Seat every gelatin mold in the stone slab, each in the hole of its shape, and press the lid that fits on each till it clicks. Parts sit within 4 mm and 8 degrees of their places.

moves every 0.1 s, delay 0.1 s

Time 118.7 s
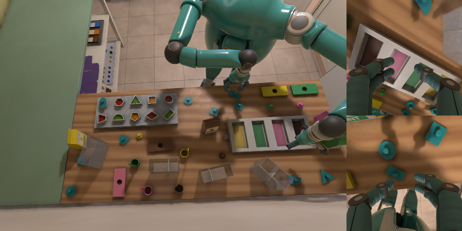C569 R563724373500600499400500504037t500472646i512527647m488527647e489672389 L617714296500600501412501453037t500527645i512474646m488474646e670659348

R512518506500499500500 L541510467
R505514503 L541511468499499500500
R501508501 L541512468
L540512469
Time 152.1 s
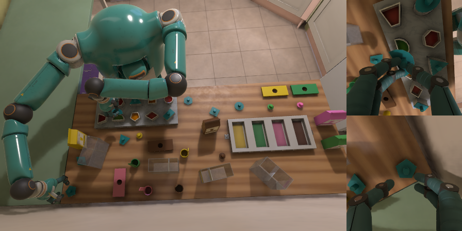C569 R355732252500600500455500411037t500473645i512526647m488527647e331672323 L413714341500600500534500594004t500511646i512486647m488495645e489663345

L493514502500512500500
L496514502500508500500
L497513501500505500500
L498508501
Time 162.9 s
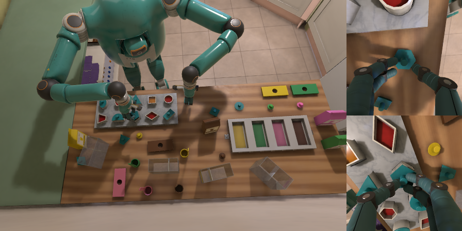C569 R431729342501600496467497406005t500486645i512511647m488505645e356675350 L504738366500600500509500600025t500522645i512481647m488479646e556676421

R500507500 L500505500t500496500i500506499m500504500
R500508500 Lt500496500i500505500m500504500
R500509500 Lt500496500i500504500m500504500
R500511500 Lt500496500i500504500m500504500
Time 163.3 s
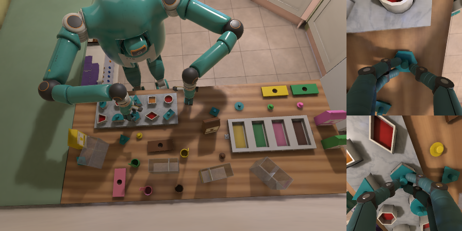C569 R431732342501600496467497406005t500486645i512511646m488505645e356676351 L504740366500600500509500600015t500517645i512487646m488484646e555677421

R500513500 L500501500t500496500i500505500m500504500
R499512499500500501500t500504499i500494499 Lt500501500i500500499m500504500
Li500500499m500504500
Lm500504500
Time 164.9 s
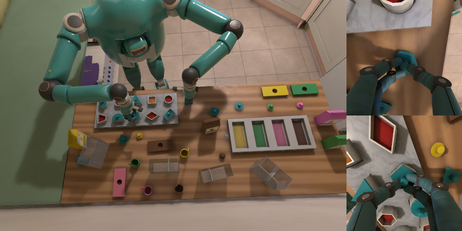C569 R431732342501600496467497405005t500486644i512512646m488505645e356677351 L504740366500600500509500600004t500514645i512488646m488496645e555677421

R499498500t500496500i500504500m500505500 L498481500
R500499500t500492500i500509500m500511501 L494476500
Rt500488501i500512500m500518501 L484472500500501500500
R500499500t500491501m500516501 L472472499500502500500
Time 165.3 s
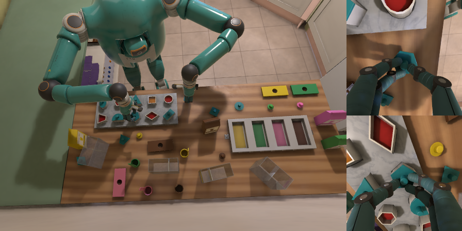C569 R431731342501600496467496406014t500482644i512516646m488510645e356676351 L503733366500600500509500600004t500514645i512488646m488496645e555674420

R500495500m500511501 L461472499500503500500
R500489500i500503500 L455474499500504500500
R499484498 L451477499500504500500
R498481494500501500500t500499500 L448480499501505501500
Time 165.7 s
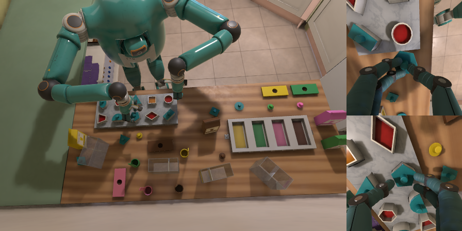C569 R431729342501600496467496406035t500473645i512526646m488525646e356675350 L487720365500600499514501599004t500514645i512488646m488496645e548669410

R495480485501503500500m500501500 L447483499501506501500
R491479475501506500500 L446486499500506500500
R487479465501508500500 L445488499500506500500
R482481459500510500500 L445489499500506501500e456490476
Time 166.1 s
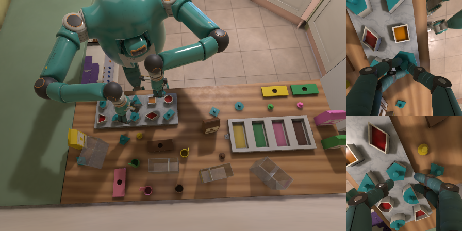C569 R429720336500600497463497407037t500472645i512526647m488526646e356670350 L465713365500600500522500598004t500514645i512488646m488496645e532666396

R478481457500510500500 L445492499500506501500
R474480459500510500500 L446495499500505500500
R468477465500509500500 L445499499500504501500
R462478472500509500500 L445505499500504501500
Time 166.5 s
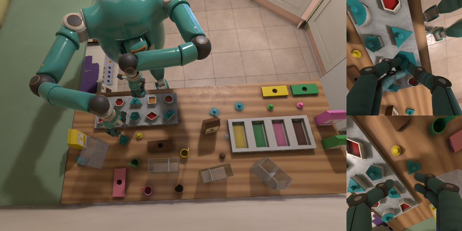C569 R420711318500600498450498413037t500472645i512526647m488526646e354666351 L441709364500600500530500595004t500514645i512488646m488496645e512663386

R456479480500508500500 L447511499499504501500
R452480485500507500500 L450515499499503500500
R450486487500508500500 L459518499500502500500
R449493487500510500500 L470520500500502501500
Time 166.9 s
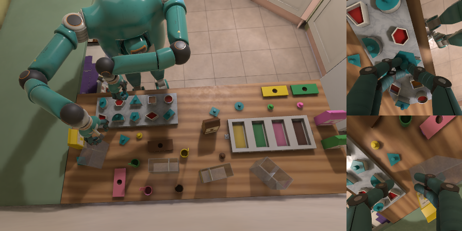C569 R402702308500600498440498420037t500472645i512526647m488526646e346661354 L418713363500600500535500594004t500514645i512488646m488496645e491664382

R449500486501509500500 L482518500
R449506485501508500500 L491514500i500506497
R453512483500508500500 L497508500
R458517481500509500500 L500503500
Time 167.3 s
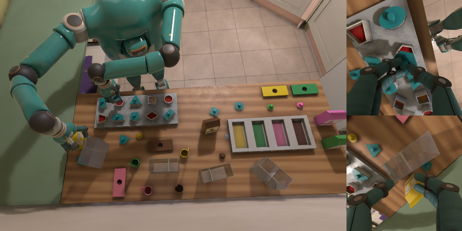C569 R381701301500600499430500429037t500472645i512526647m488527646e335660358 L409720362499600500537500593004t500514645i512488646m488496645e482667382

R467524480500510501500
R476530480500510501500
R484537482500508500500
R489542485500507500500
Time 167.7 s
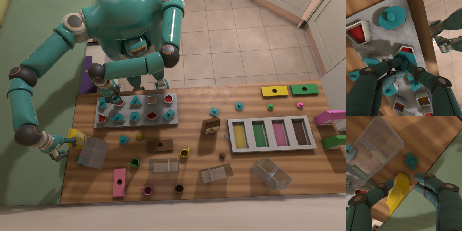C569 R366711292500600500420500439037t500472645i512526647m488527646e334664359 L409721362499600500537500593004t500514645i512489646m488496645e483668382

R494540491500505500500
R497534495
R499525498
R500518499
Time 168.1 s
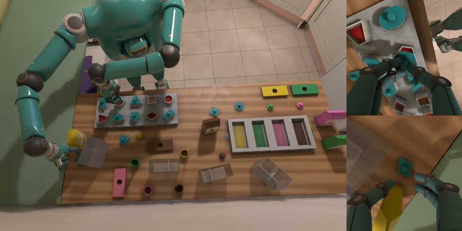C569 R363727288500600500416500445037t500472645i512526647m488527646e336671357 L409721362499600500537500593004t500514645i512489646m488496645e483668382

R500509500
hold
hold
hold
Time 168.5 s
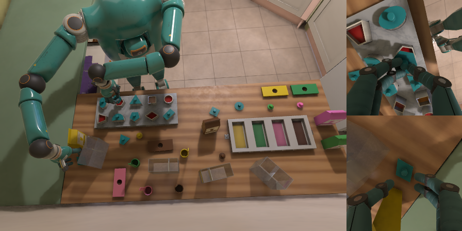C569 R363732288500600500416500445037t500472645i512526647m488527646e336673358 L409721362499600500537500593004t500514645i512489646m488496645e483668382

hold
L499501501
hold
L500501501
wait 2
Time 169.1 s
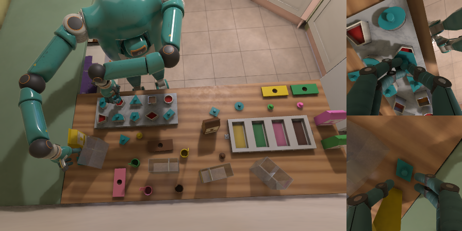C569 R363732288500600500416500445037t500472645i512526647m488527646e336673358 L409721363499600500537500593004t500514645i512489646m488496645e482668382

hold
R500505499t500504500i500495500m500495500 L499505502499499501500
R500511499 L499510503498498501500
R501516500t500504500i500495500 L500513503
R501516499t500504500i500495500m500495500 L501513501499500501500
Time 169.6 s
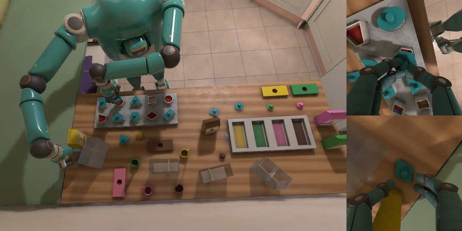C569 R363734287500600500416500445031t500475645i512523647m488524646e336674357 L409723363498600498535502594004t500514645i512489646m488496645e483669382

R500515499t500504500i500495500m500495500 L500512501
R499513500t500504500i500495500m500495500 L500510500
R500509500t500504500i500495500m500495500 L500508500
R500505500t500504500i500495500m500495500 L500508500
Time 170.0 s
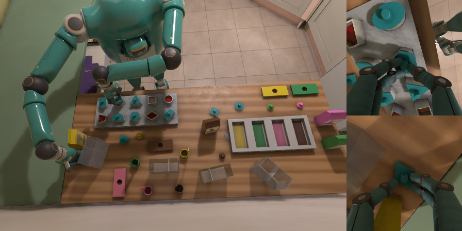C569 R363740287500600500416500445021t500479645i512518647m488518646e337677357 L409728364497600498535503593004t500514645i512489646m488496645e484672382

R500502500t500504500i500495500m500495500 L500508500
Rt500504500i500495500m500495500 L500509500
Rt500504500i500495500m500495500 L500510500
Rt500504500i500495500m500495500 L499512500
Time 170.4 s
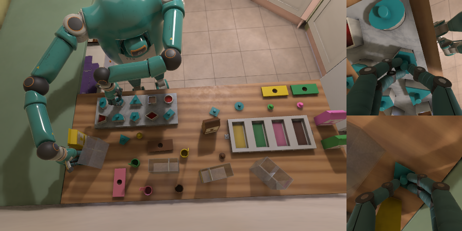C569 R363742287500600500416500445011t500484645i512513647m488513647e337678357 L409731364497600497535503593004t500513644i512489645m488496645e484673382

Rt500499500i500500499m500495500 L499512499t500497500i500504500
Ri500500499m500495500
Rt500502500i500497499m500499500
Rt500506498i500495499m500498499
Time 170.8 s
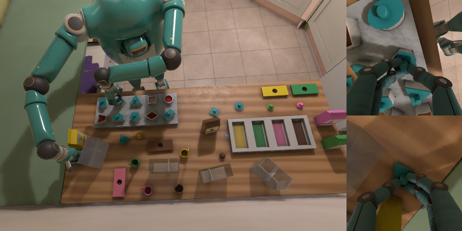C569 R363742288500600500416500445008t500484646i512512647m488507647e337678357 L409731364497600498535503593004t500513643i512488645m488496645e484674382

Rt500507498i500493498m500498498
hold
R499500498
R499500497
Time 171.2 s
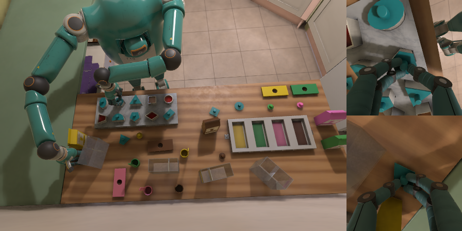C569 R363742288500600500416500445005t500486645i512511647m488505645e337678357 L409731364497600498535503593004t500513643i512488646m488496645e484674382

R499500497i500493498
hold
hold
R499494499 L500506499t500498500i500503500
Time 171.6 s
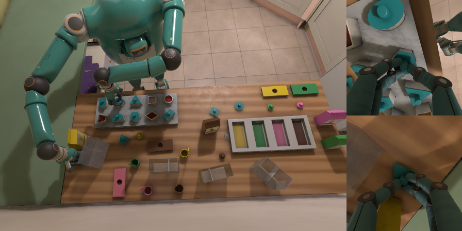C569 R363742287500600500416500445004t500486645i512511647m488504645e337678357 L409731364497600498535503593004t500513644i512488646m488496645e484674382

R499488499 L500501499t500499500i500501500
R500478499 L500499499t500501500i500499500m500499500
R500469500500499500500 L500498500t500502500i500498500m500497500
R499459503 L500498500t500503500i500497500m500496500
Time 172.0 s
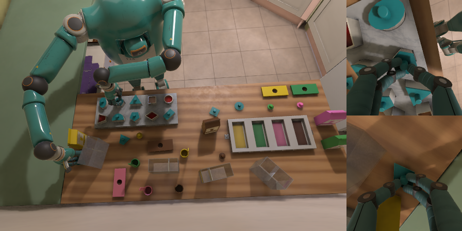C569 R362737287500600500416500445004t500486645i512511647m488504645e337676357 L409731364498600498535503593005t500514644i512488646m488496645e484673382

R499453506500498500500 L500498500t500504500i500496500m500495501
R501449508500496500500 Lt500513500i500488500m500482501
R505450511501495500500 L500499500t500510501m500482501
R511456514501495500500e498478504 L500495500t500508501m500485501
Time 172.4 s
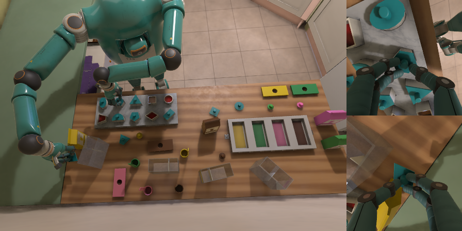C569 R362717289500600499418500442004t500486645i512511647m488504645e335667358 L409730364497600497535503593016t500519644i512483646m488489645e484673382

R519464517501494500500 L500490500m500492501
R528473521500494500500 L501486502500499500500
R538481525500493500500 L504485504
R544487526501493500500 L509486511500498500500m500499500
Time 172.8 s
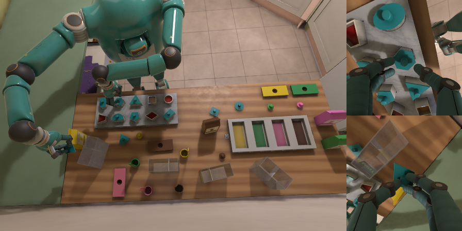C569 R370701296500600499423500436004t500486645i512511647m488504645e334659360 L409726364497600497535503594035t500527645i512474646m488475646e484670382

R548493526501493500500 L515489519500497500500t500501500
R550500527501493500500 L523493527500496500500
R550503526500492500500 L529495533501495499500
R550506525500492500500 L534494536501493499500
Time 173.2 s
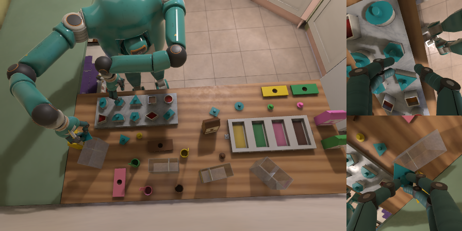C569 R389697309500600500431500428004t500486645i512511647m488504645e337658358 L415721372497600497531504595037t500527645i512474646m488474646e492668382

R550508524501492500500e523502489 L536491535501492500500
R551509524501492500500e524494491 L537486530501492500500
R550509524500492500500t500504499i500492497e526494491 L536480524501493499500
R549510524500493499500e529500490 L535472515501493499500
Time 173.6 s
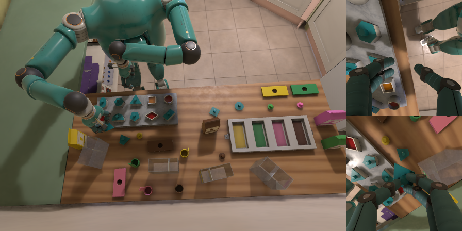C569 R411700320499600500440499420004t500486645i512511647m488504645e347658354 L430717387498600497521503598037t500528645i512474646m488474646e506666384

R548515524501493499500 L534465507501492499500
R548518523500493500500 L534460498501492499500
R547520522500494500500 L534460492501492500500e532472519
R545522522500494499500 L536464487501492500500e534469524
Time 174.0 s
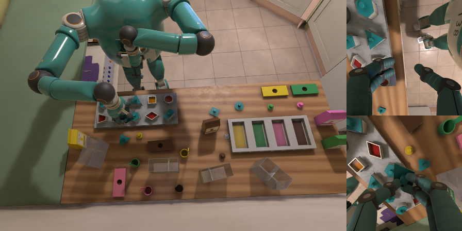C569 R431706331499600500449499414004t500486646i512511647m488504645e361659350 L445703391499600497509503600037t500528645i512474646m488474646e520658390

R541524520500495499500 L538469485501493499500e533478524
R534525517500496500500 L541479484501493499500e532489524
R526524512500497500500 L544489483500493499500e534488529
R516520507 L548499484500494499500e536494532
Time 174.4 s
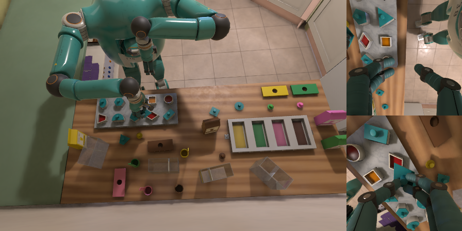C569 R449716340500600500456500410004t500486646i512511647m488504645e375664349 L461690385499600498498501600037t500528645i512474646m488474646e534649400

R508515504500499500500 L550507485500494500500
R503509502 L550514486500494500500
L550517486500494499500
L549520486500493499500
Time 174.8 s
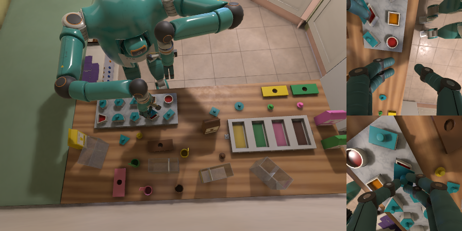C569 R453722343500600500457500410004t500486646i512511647m488504645e379668349 L482691379499600498489501599037t500528645i512474646m488474646e548650414

L548521485500493499500
L547521483500493499500e515508522
L546521480501492499500
L543523477500492499500
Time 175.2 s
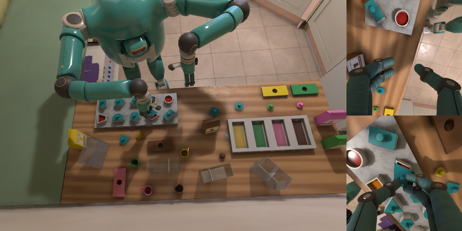C569 R453722342500600500457500410004t500486646i512511647m488504645e379668349 L504700373500600499479501598037t500528645i512474646m488474646e557655426

L541525475500492500500
L539527473500492500500
L537529472500492499500
L533531473500492499500
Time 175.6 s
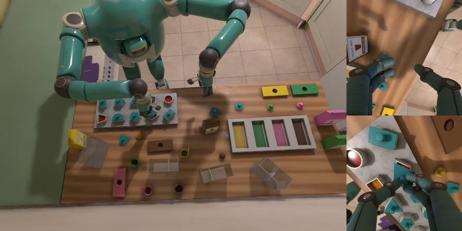C569 R453722342500600500457500410004t500486646i512511647m488504645e379668349 L522710363499600500467500594037t500528645i512474646m488474646e559660428

L529532475500493499500
L524530481500495499500
L517527486499497500500
L510521491499498500500
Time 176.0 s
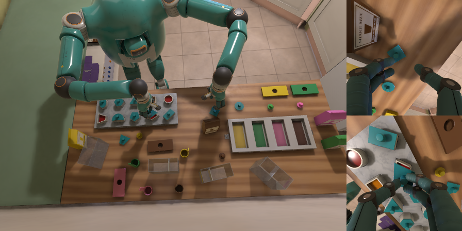C569 R453722342500600500457500410004t500486646i512511647m488504645e379668349 L535724352500600501457499590037t500528645i512474646m488474646e558667424

L505515495
L501508498
hold
hold
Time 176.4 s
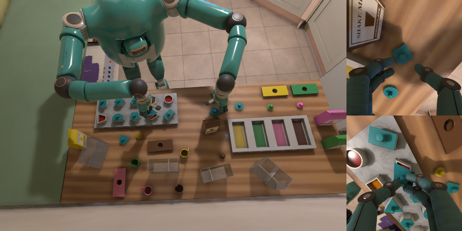C569 R453722342500600500457500410004t500486646i512511647m488504645e379668349 L538731350500600500456500590037t500528645i512474646m488474646e557670423

hold
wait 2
R501500501
hold
hold
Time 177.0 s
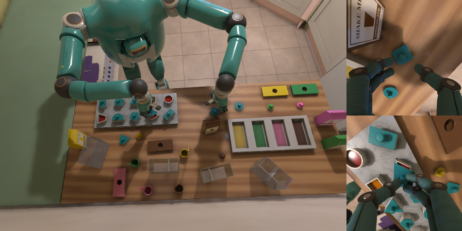C569 R454722343500600500457500410004t500486646i512511647m488504645e379668349 L538731350500600500456500590037t500528645i512474646m488474646e557670423

hold
R499505501499499499500 L500505499t500496500i500504500m500505500
R499510502497499499500 L500511497
R499514501 L500516497t500496500
R500513500498500500500 L501516498t500496500i500504500m500505500
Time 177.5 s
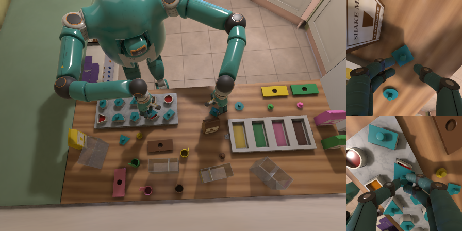C569 R453724343500600498458498409004t500486646i512511647m488504645e379669349 L538733349500600500456500590032t500525645i512476646m488477646e557671422

R500512500 L501515500t500496500i500504500m500505500
R500510500 L500512500t500496500
R500509500 L499509500t500496500i500504500m500505500
R500508500 L500506500t500496500i500504500m500505500
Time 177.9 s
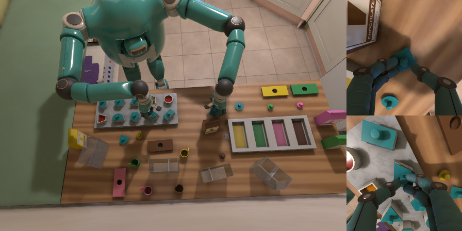C569 R453729343500600496458497409004t500486646i512511647m488504645e378671349 L538739349500600500456500590022t500521645i512481646m488482646e556674422

R501508500 L500502500t500496500m500505500
R500510500 Lt500496500i500504500m500505500
R500512500 Lt500496500i500504500m500505500
R499514500 Lt500496500m500505500
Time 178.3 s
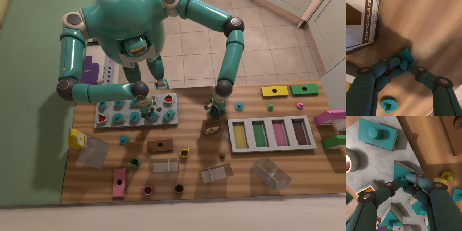C569 R454732343501600496458497409003t500487645i512511647m488504645e379673349 L538740349500600500456500590013t500516645i512484646m488487647e556675422

R499514499t500504498i500494498 Lt500496500i500504500m500505500
Lt500501500i500499500m500505500
Lt500499500i500501500m500501500
Lt500497499i500503499m500501499
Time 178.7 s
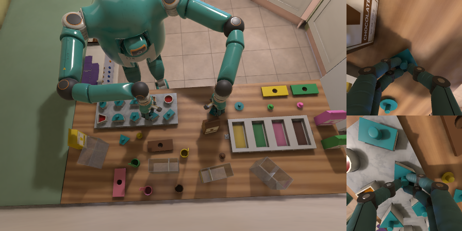C569 R454732343501600496458497409003t500487644i512512646m488504645e378673349 L538740349500600500456500590007t500514645i512486647m488493647e556675422

Lt500494498i500504498m500502498
hold
L501499497i500505498m500502499
hold
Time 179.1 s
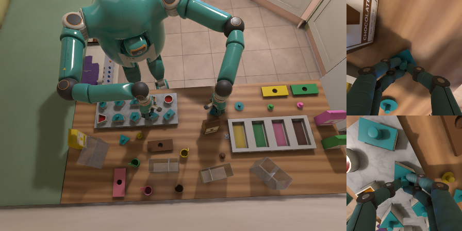C569 R454732343501600496458497409003t500487644i512512646m488504645e378673349 L538740349500600500456500590004t500512645i512486646m488495645e556675422

hold
hold
R499506499t500502500i500497500 L501494498
R499501499t500499500i500499500 L501488498
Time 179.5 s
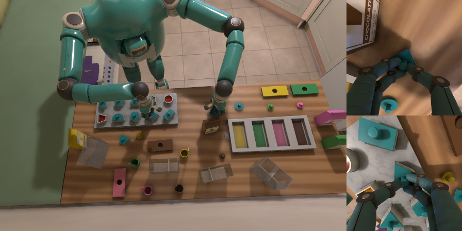C569 R454732343501600496458497409003t500487644i512511646m488504645e378673349 L538740349500600500456500590004t500512645i512486646m488496645e556675422

R499499499t500498500i500502500m500502500 L499481500500499500500
R499498500t500497500i500503500m500503500 L496475503
Rt500497500i500504500m500505500 L489470508500496500500
R500498500t500492500i500509500m500513501 L481469513500493500500
